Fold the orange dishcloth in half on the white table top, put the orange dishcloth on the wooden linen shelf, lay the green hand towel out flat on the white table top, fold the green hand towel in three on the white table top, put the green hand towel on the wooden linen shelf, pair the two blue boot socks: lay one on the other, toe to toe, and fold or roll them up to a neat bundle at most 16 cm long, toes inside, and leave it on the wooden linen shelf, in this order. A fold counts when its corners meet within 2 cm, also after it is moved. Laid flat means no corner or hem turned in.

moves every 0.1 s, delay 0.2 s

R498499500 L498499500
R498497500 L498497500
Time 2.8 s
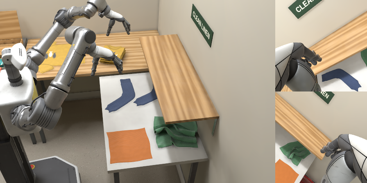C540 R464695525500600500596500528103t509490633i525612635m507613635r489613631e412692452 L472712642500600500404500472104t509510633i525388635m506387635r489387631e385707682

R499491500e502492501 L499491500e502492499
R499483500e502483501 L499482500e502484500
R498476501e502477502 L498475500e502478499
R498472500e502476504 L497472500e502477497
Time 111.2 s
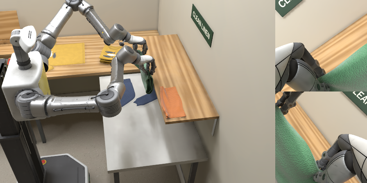C540 R520754603526597503579477557000t516536634i528550634m507553637r489552632e467721499 L511754651526597504405526482008t515471635i523448635m509446637r489447632e400683691

R540507502501501496500t503526490 L540504504501500496500t504468489e530515484
R538508502t503526490 L538506504501500496500t504468489e529517485
R537510503501500497500t503526490 L537508504501500496500t504468489e528519485
R536511503501500496500t503526490 L536508504501500496500t504468489e527520484
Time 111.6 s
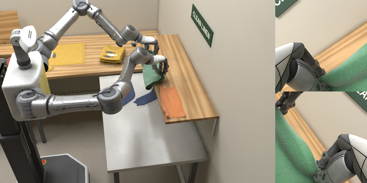C540 R538756606529595504578473557000t516536634i528550634m507554637r489552632e468724506 L530756654529596505406529482008t515471635i523448635m509446637r489446632e412688686

R536511502t503526490 L536507504500500496500t504468489e527521483
R535510501501501497500t503526490 L534507503500500496500t504468489e526522483
R529508501501501497500t503526490 L528506503501500496500t504468489e523520484
R520507500t503526490 L521504502t504468489
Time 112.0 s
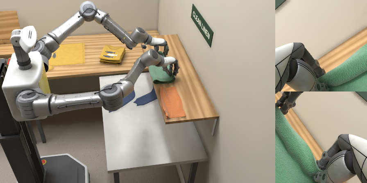C540 R554760609532594505577471557000t516537634i528550634m507554637r489552632e468727516 L546760656532595504407533482008t515470635i523448635m509446637r489446632e422695680

R510504498500500498500t503526490 L511502500t504468489
R503502497t503526490 L503500498500500498500t504468489
Rt503526490 Lt504468489
Rt503526490 Lt504468489
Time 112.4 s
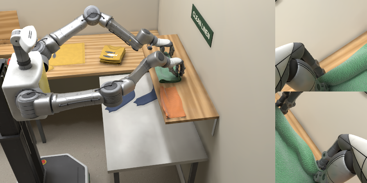C540 R562762610535594505576468557000t516537634i528550634m507554637r489552632e467729524 L553762657534594505408535482008t515470635i523447635m509445637r489446632e429700675

Rt503526490 Lt504468489
Rt503526490 Lt504468489
Rt503526490 Lt504468489
Rt502522492i494491496m499493495r500502500 L500500499t503472491i499512495m497508496r500500499
R501500498t500507497i497504501m499507499r500513501 L501500500t501486496i502496500m498495498r500488500
R502499498t498490500i498522502m500524501r500523501 L502499500t499503499i502478502m500480499r500477500
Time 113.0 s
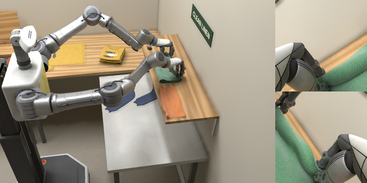C540 R562762609535594505576468556000t516537634i528550634m507554637r489552632e467730524 L553762657535593505408536482008t515470635i523447635m509445637r489446632e429700676

R502499499t497484500i500527501m499525499r500525500 L502499500t499509499i501477501m500476499r500475499
R501498500t497482500i500527498 L502498499t498512499i499475497m499479498r500484499
R500498500t498485500i499515498r500509499 L501497498t498512499m499489499r500492499
R500497499t498489499i499505499 L501497498t499509499i500493499m499497500
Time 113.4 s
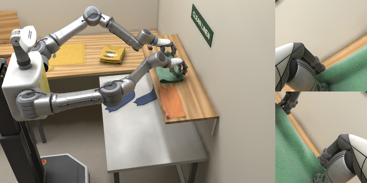C540 R563762609535594505576468556023t515531634i526567637m507573637r489572633e467730525 L554762657535593505408536482025t515471634i525432637m508429636r489426632e429701675

R500498498t499492500 L501498499t499507500i500500501
R500498498 L501499499
R501498498 L501498499t500493500i500501500r500503500
R502496499t500499500 L502497499t501483498i500505499m500503499
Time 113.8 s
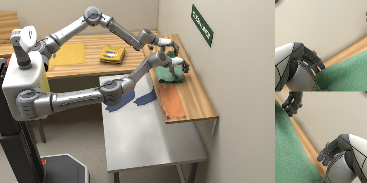C540 R564761610535594505576468556047t513517633i525581635m506580636r489581632e467730527 L556761657535593505408536482047t513481633i525418635m506419635r489419631e430701674

R503494499t500501500 L503494499t502475495i499509498m500505498
R502495499t500502501 L503494499t501480496m500505498r500502500
R499497499t501504501 L501495499t498511502i500496501m500498501r500497500
Rt501504501 Lr500497500
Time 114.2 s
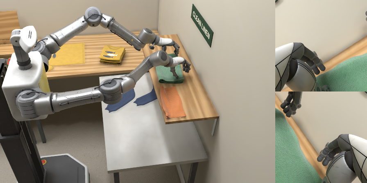C540 R566760610535594505576468556049t513515633i525581635m506580636r489581632e466729529 L557760658535593505408536482030t516468632i524423635m506421634r489421631e431701673

Rt501504500
hold
hold
hold
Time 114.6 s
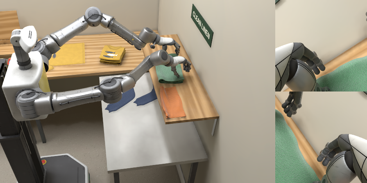C540 R566759610535593505576468556045t513519634i525581635m506580636r489581632e466729530 L558759658535593505408536482041t514477634i524420635m506420635r489419631e431700672

R497499496 L498499497
hold
L498499497
hold
hold
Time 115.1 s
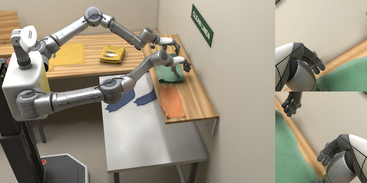C540 R566759609535593505576468556044t514521634i525581635m506580636r489581632e466729529 L558759657535593505408536482043t514479634i524419635m506420635r489419631e431700672

R493486498 L495486498
R487473497 L488473497
R473467494500500501500 L473467495500500501500e484481510
R459472492500500503500e502481471 L459472493500500503500e476479517
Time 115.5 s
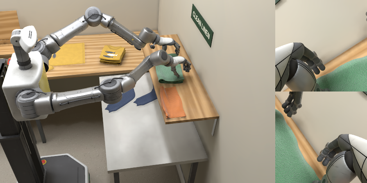C540 R566758610535594505576468556044t514521634i525581635m506580636r489581632e466728528 L557758657535593505408536482043t514479634i524419635m506420635r489419631e430699672

R449482491499500504500e501485466 L449482492500500505500e473479519
R446492490499500505500e500490468 L445492491500500506500e471481518
R445497490499500506500e499493471 L445498491499500506500e471484517
R445497491499500507500e498493475 L445499491499500506500e471485516
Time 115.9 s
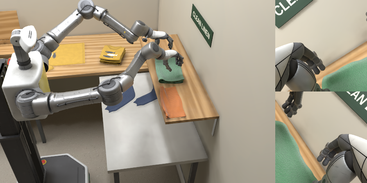C540 R550747607533594505577470556044t514521634i525581635m506580636r489581632e467720515 L542746655533594505407533482043t514479634i524419635m506420635r489419631e419689680

R444497491499500507500e497492478 L444497491499500506500e471486515
R444497490499500506500e497492481 L443497491499500506500e470488513
R443497490499500506500e496491482 L443497490499500507500
R446497491499500506500 L446497491500500507500
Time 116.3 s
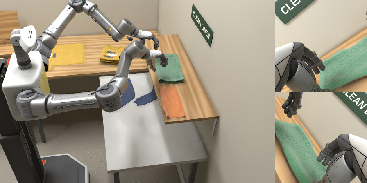C540 R527745603526597504579476557044t514521634i525581635m506580636r489581632e467716502 L519745651526596504405527481043t514479634i524419635m506420635r489419631e404683689

R456497493499500505500 L456497492500500505500
R468499495499500505500 L468499494500500504500
R483499497 L483500497
R494500498
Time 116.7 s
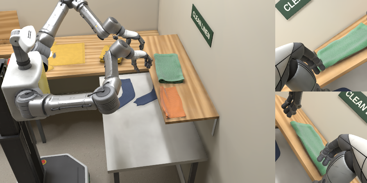C540 R505744600520598503580482557044t514521634i525581635m506580636r489581632e465713495 L497744648520598503404520481043t514479634i524419635m506420635r489419631e391679694

hold
L499499498
hold
hold
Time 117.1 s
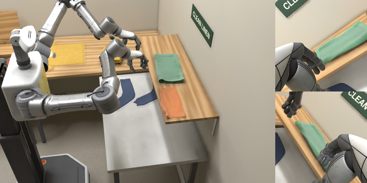C540 R501745599517598503581484557044t514521634i525581635m506580636r489581632e465712494 L493744647518598503403518481043t514479634i524419635m506420635r489419631e389679695

R499498499 L498498499
R499498500
hold
hold
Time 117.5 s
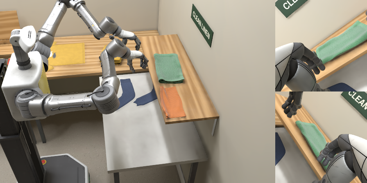C540 R501744599517599503581485557044t514521634i525581635m506580636r489581632e465712494 L492744647517598503403518481043t514479634i524419635m506420635r489419631e389679695

hold
R499499498 B501503500
B502511500
B503523500
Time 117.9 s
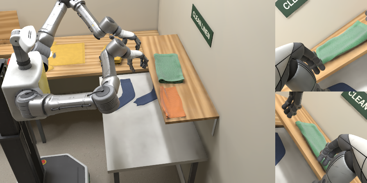C540 R501744600517599503581485557044t514521634i525581635m506580636r489581632e465712495 L492744647517598503403518481043t514479634i524419635m506420635r489419631e389679695

B504535500
L498500506499500500500 B506545500
B507553500
B507559500
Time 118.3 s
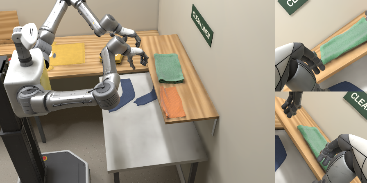C540 R501744610517599503581484557044t514521634i525581635m506580636r489581632e465712504 L492744657517598503403518481043t514479634i524419635m506420635r489419631e389679704

B507562500
B508561500
B508559500
B507554500
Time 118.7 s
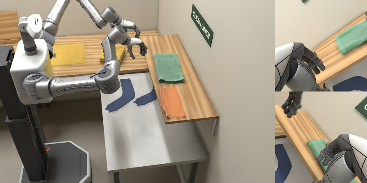C540 R500744637517599503581485557044t514521634i525581635m506580636r489581632e464712528 L491744684517598503403517481043t514479634i524419635m506420635r489419631e388679729

B506547500
B504537500
B503526500
B502515500
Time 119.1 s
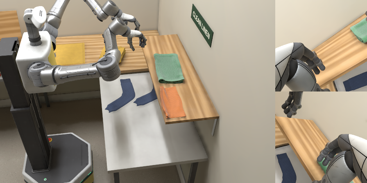C540 R500744659517599502581485557044t514521634i525581635m506580636r489581632e463712551 L491744707517598502403517481043t514479634i524419635m506420635r489419631e388679752

hold
hold
hold
hold
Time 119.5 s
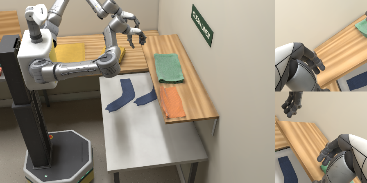C540 R499744664517599503581485557044t514521634i525581635m506580636r489581632e463712559 L491744712517598503403518481043t514479634i524419635m506420635r489419631e388679760

hold
hold
hold
hold
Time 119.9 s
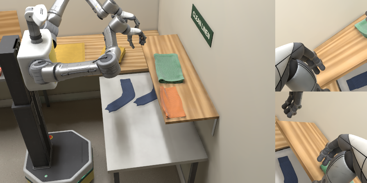C540 R499744664517599503581485557044t514521634i525581635m506580636r489581632e463712559 L491744712517598503403517481043t514479634i524419635m506420635r489419631e387679760

hold
hold
R494515496501506500500t501504500i500498501m500496500r500496500 L496515498500502500500t501497500i500504500m500504500r500503500
R489533492501513501500i500496501 L492533497500503500500t500496500i500502500m500501500r500504500
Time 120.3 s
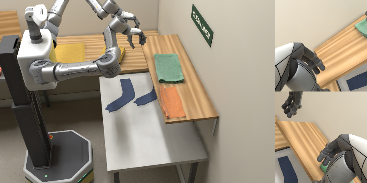C540 R499744664517599503581485557044t514521634i525581635m506580636r489581632e463712559 L491744711517598503403518481043t514479634i524419635m506420635r489419631e387679760

R484549489501519502500i500496500 L490549496500505500500t501488498i500506499m500503499
R481558488502524503500t500506499i500497499m500498499e506530509 L489558494500506500500t500499500i500502500m500501500e515527510
R479563487502526503500t500501500i500499500m500500499e506534512 L487563493500506500500t500496500i500504500m500503500e517531510
R480563486502525502500e505538515 L487563493500506500500t500491498i500507499m500505499e518535510
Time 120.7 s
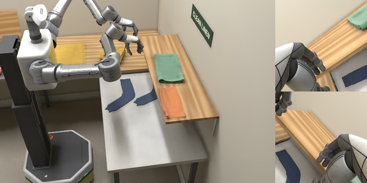C540 R495760660515599501591485538036t514524634i525577635m506577636r489577632e465718560 L488760710517598502402518487033t515472633i524424635m506422635r489422631e390685763

R482564487502525502500m500501500e504543517 L491563495500506500500t500503501i500499500m501500500e520539508
R484565488501525503500e502546519 L497563498500506500500m500499500e521542506
R490566492501524503500t500499500e500540522 L506563503500505499500e522544504
R496566496501523503500e499531525 L516562508500504498500e522546502
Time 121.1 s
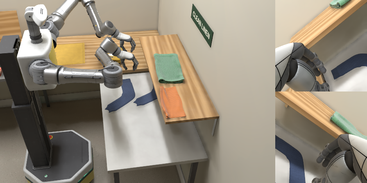C540 R487787655512599500599488501035t514526634i525577636m506577635r489577632e467734565 L484787708517598501402518495027t515469633i524427635m507425635r489423631e397700767

R501564499500521503500e497532525 L524559511500503498500e522547499
R504561501500519503500e494538523 L529555513499503498500e520547496
R504548501501515502500e493533519 L526544512e515540494
R503533500501511501500 L519530509500501498500e511531495
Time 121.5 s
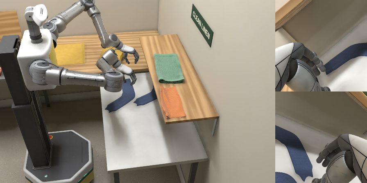C540 R486815654507600498595493469036t514525634i525577636m506577635r489577632e466750574 L492814712519598500402519501036t514475634i524424635m506424635r489423631e406718768

R501516500501506500500 L510514504
R499504499500502500500
hold
hold
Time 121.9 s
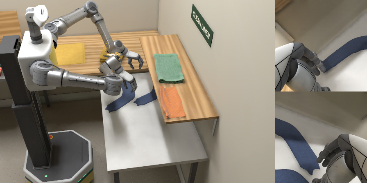C540 R487828655505600498589495456036t514525634i525577636m506577635r489577632e464761580 L499826715520598499402520503036t514475634i524424635m506424635r489423631e410731766

hold
hold
R500500499 L501499500
R500500500
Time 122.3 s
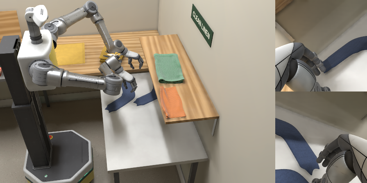C540 R487828655505600497589495456036t514525634i525577636m506577635r489577632e464761580 L499826715521598499402521502036t514475634i524424635m506424635r489423631e410731766

hold
L500498499
hold
hold
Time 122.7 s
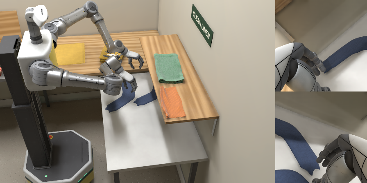C540 R487828655505600497589495456036t514525634i525577636m506577635r489577632e464761580 L499826716521598499402521502036t514475634i524424635m506424635r489423631e410731766

R505504497500503500500 L510505499
R512509496501506500500 L523511500501501501500
R519515495501508500500 L535517500
R523517494501509501500e496508507 L542520500501502501500e529519475
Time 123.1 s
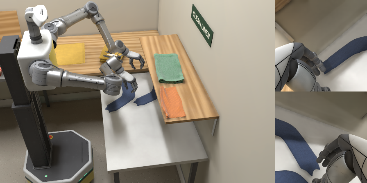C540 R489829655505600497588495453036t514525634i525577636m506577635r489577632e464761581 L502827716520598500402520503036t514475634i524424635m506424635r489423631e411732766

R523519493500511501500e495509510 L544522500502502501500
R522518493500511500500e495509512 L545521500502501501500
R521519495501509499500e495511512 L544522501501501504500
R519519496501507499500e495511512 L541522502500501507500
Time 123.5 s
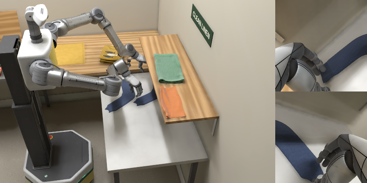C540 R499838653503600497580496441036t514525634i525577636m506577635r489577632e462765583 L521837716518598501402517506036t514475634i524424635m506424635r489423631e423739756

R512520497 L531520502500500509500
R506519499500501500500 L521517501500500508500
R502517500 L511512500500500504500
R500514499 L503512499
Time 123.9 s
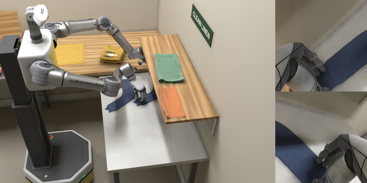C540 R506846652502600498575497434036t514525634i525577636m506577635r489577632e460769587 L536847718506600500400506507036t514475634i524424635m506424635r489423631e436745737

R498508499 L499508500
hold
hold
hold
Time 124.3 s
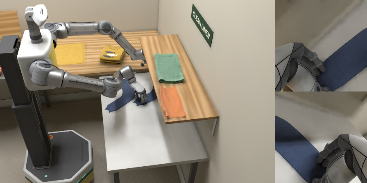C540 R506851652503600498575497434035t515526634i525577636m506577635r489577632e459773589 L538850718503600499400504507036t514475634i524424635m506424635r489423631e440749729

Rt500502501i500495500m500497501r500496500 L498502500t501496500i500503500m500503500r500503500
R499503498t501504501i500494500m500496501r500495500 Lt501494500i500504500m500504500r500505500
Ri500494499m500495500r500494500 Li500505500m500504500
R499503498t501506500i500493500m500494500r500494500 Lt501495500i500505500m500504500r500505500
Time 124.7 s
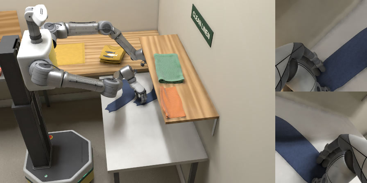C540 R506851652502600498575497434033t514526634i525575636m506576635r489575632e459773589 L538850718503600500400503507033t514474634i524425635m506425635r489424631e440749729

Rt501507500i500494500m500494500r500494500 Lt501496500i500505500m500504500r500505500
Rm500495500r500494500 Lt501496500i500505500m500504500r500505500
Rt501506500i500494500m500494500r500494500 L498502500t501496500i500505500m500504500r500505500
Rt501507500i500494500m500494500r500494500 Lt501496500i500505500m500504500r500505500
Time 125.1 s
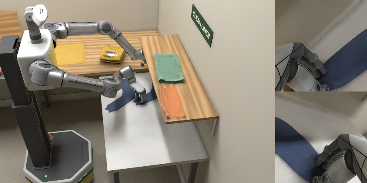C540 R506850652502600498575497434021t515531635i525567636m506569636r489568632e459773589 L538851718503600500400503507022t515469634i524431635m506430635r489431631e440749729

Rt501507500i500494500m500494500r500494500 Lt501496500i500505500m500504500r500505500
Rt501507499i500493499m500494499r500494500 Lt501496500i500505500m500504500r500505500
Rt501507499i500493499m500494499r500494500 Lt501496500i500505500m500504500r500505500
Rt501506500i500494500m500495500r500494500 Lt501496500i500505500m500504500r500505500
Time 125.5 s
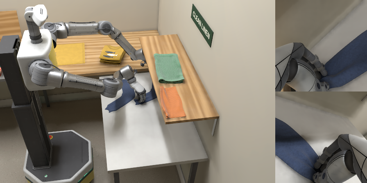C540 R506850652502600498575497434008t516537635i525561636m506562636r489560632e459773589 L538851718504600500400504507013t516464634i524437636m506435635r489437631e440749729

Ri500495500m500496500r500494500 Lt501496500i500506500m500504500r500505500
Rt501504500i500495499m500496500 Lt501496500i500506500m500504500r500505500
Rt501506500m500495500 Lt501496500i500506499m500504500r500505500
Rt501507500m500495500 Lt501495500i500506498m500505500r500505500
